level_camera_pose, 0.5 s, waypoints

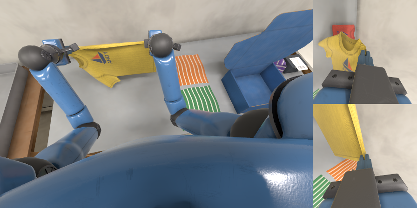R -21 439 519, -17 60 78, -3 -80 60, 4. L -409 440 472, -12 59 80, -6 -81 58, 4. Base. Camera 1594, 0 92 40, 100 0 0
R495610380483560578497420560004 L398610368488559580494419558004 B500500500

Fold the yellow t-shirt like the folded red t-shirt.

R493602386483554583490416553004 L397602367483554582489416553004
